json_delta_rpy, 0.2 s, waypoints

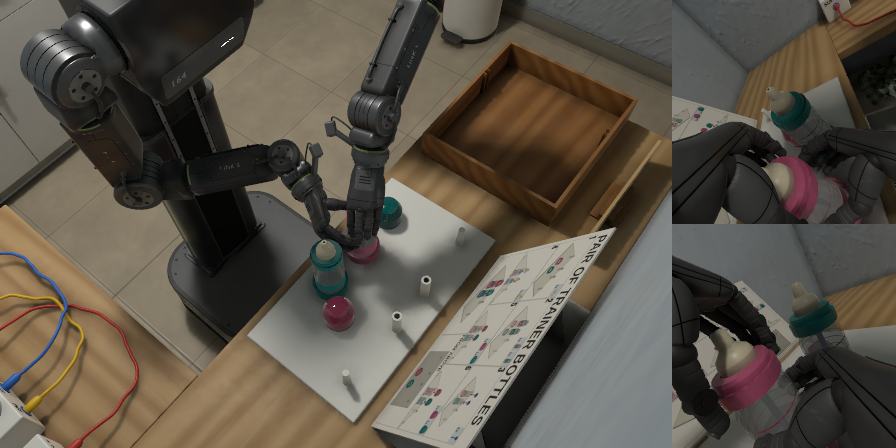R 462 7 85, 84 41 -34, 44 -90 0, 51, tips 12 7 105, 18 70 105, 4 71 105, -10 70 103, -23 66 91. L 464 10 134, -1 1 -100, -48 88 2, 71, tips 12 3 105, 17 -81 106, 3 -81 105, -11 -81 102, -23 -80 90. Base. Camera 863 -430 1074, -38 36 -85, 76 65 -6

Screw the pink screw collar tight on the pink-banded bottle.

{"right": {"position": {"x": 0.1, "y": 0.3, "z": 0.0}, "rotation": {"roll": 0.0, "pitch": -0.1, "yaw": 0.0}, "grip": 0.44, "thumb": {"thumb_x": 1.9, "thumb_y": 40.9, "thumb_z": -11.9}, "index": {"index_x": -0.8, "index_y": -23.4, "index_z": -4.7}, "middle": {"middle_x": 0.4, "middle_y": -13.2, "middle_z": -2.1}, "ring": {"ring_x": 0.9, "ring_y": -6.4, "ring_z": -0.7}}, "left": {"position": {"x": 3.4, "y": -0.8, "z": 1.1}, "rotation": {"roll": -0.6, "pitch": -0.6, "yaw": 28.0}, "thumb": {"thumb_x": -0.2, "thumb_y": -0.1, "thumb_z": 0.0}, "index": {"index_x": 0.0, "index_y": 0.1, "index_z": 0.0}, "middle": {"middle_x": 0.0, "middle_y": -0.2, "middle_z": 0.0}, "ring": {"ring_x": 0.0, "ring_y": -0.2, "ring_z": 0.0}, "little": {"little_x": -0.2, "little_y": -0.7, "little_z": -0.2}}, "base": {"forward": 0.0, "left": -0.1, "turn_left": 0.0}}
